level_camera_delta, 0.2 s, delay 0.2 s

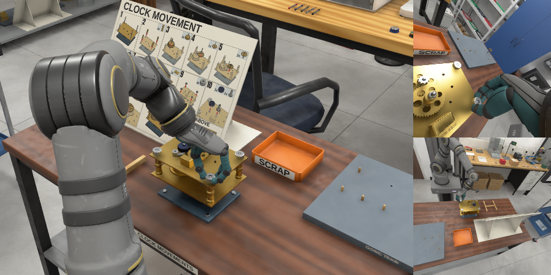R 3 583 714, 0 100 0, 94 0 -33, 11, tips 13 26 104, 21 50 106, 6 50 105. Base. Camera 702, 0 57 82, 100 1 0

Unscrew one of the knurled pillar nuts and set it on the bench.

R499500500500388500489t502513496i499493498m500494498 B500500500
